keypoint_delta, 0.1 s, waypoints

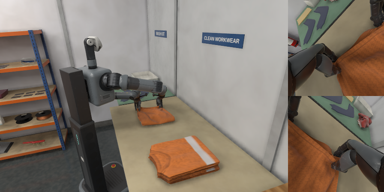R 107 772 1571, 4 98 -18, -19 18 96, 12, tips 16 31 124, 25 60 125, 6 59 125, -14 58 121. L -92 768 1536, 3 97 -24, 10 -24 -97, 12, tips 17 -29 124, 24 -57 126, 6 -59 125, -14 -62 121. Base. Camera 791, -2 38 92, 100 6 0

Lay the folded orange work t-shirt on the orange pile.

R501500497500502510504498486t501506500i499491500m500493500r500493500 L500500494499503516501497492t500491499i499509498m500508499r500505500 B500500500
